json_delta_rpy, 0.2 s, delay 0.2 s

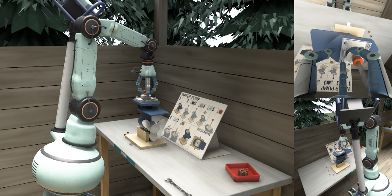R 326 49 1024, 1 5 -100, 39 92 5, 45, tips 0 -30 146, 27 15 147, -27 15 146. Base. Camera -430 -1376 1313, 46 87 -20, 88 -47 0

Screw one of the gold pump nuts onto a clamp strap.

{"arm": {"position": {"x": -7.4, "y": 0.0, "z": 0.0}, "rotation": {"roll": -0.5, "pitch": 0.1, "yaw": -3.3}}}
